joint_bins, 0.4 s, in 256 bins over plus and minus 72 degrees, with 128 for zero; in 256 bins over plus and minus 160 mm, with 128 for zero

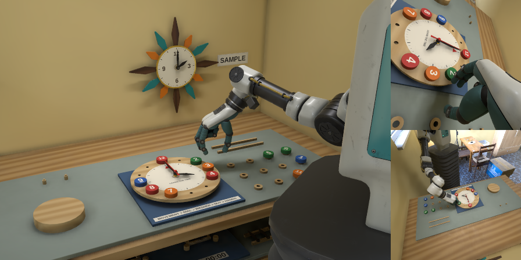R joints 29 32 72 56 -78 -50, 537 -399 80, 0 -1 -100, 76 65 0, 44, tips 15 18 124, 23 76 125, 6 77 125, -10 40 66, -22 39 60. Torso joints 451. Base. Camera -48 577 590, 52 -77 -37, -83 -56 0

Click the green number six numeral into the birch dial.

114 150 130 149 138 128 120 128 128 128 128 128 128 128 128 128 128 128 128 128 128 128 128 128 128 128
